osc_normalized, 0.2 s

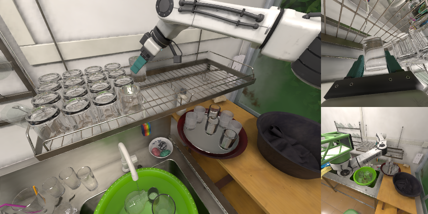R 1044 119 814, 34 56 -76, -86 52 0, 59. Base. Head -15 38. Camera 526 173 1015, 76 -21 -62, -26 -97 0

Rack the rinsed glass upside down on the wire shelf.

[0.018, 0.051, -0.012, 0.028, -0.020, -0.021, -0.05, 0.000, 0.000, 0.000, 0.000, 0.000]
